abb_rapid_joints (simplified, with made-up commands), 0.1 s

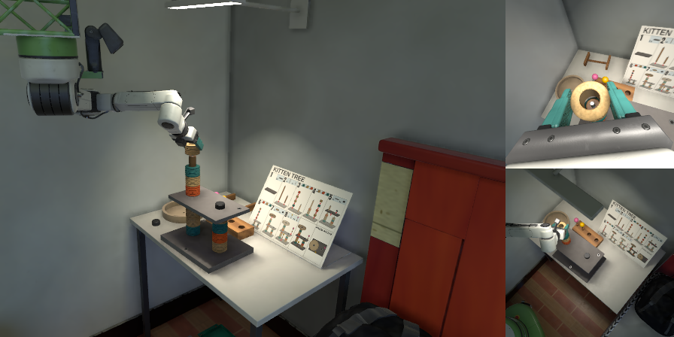R joints -84 78 91 119 -30 -87 98, 789 289 1144, 52 57 -64, 74 -68 0, 60. Torso joints 594. Base. Camera 426 -1164 1541, 38 87 -31, 92 -39 4
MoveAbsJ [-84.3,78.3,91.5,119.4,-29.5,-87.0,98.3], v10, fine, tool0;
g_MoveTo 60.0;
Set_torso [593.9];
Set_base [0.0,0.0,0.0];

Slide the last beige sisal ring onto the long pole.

MoveAbsJ [-84.3,78.1,91.8,119.3,-29.1,-86.8,98.3], v20, fine, tool0;
g_MoveTo 51.0;
Set_base [-0.1,0.0,0.0];
